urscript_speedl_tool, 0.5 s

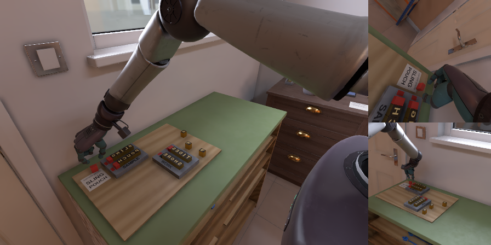R -318 436 483, -16 96 22, -79 1 -61, 15, tips 15 26 124, 15 68 125, 7 43 74, -10 40 66, -22 39 60. Base. Camera 1361, -1 52 85, 100 2 0

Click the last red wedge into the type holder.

speedl(in_tool([0.000, 0.008, 0.011, 0.00, 0.00, 0.00]), a=5)
rq_move(214)
set_thumb([0.000, 0.000, 0.000])
set_index([0.000, 0.000, 0.000])
set_middle([0.000, 0.000, 0.000])
set_ring([0.000, 0.000, 0.000])
set_little([0.000, 0.000, 0.000])
set_base([0.000, 0.000, 0.000])
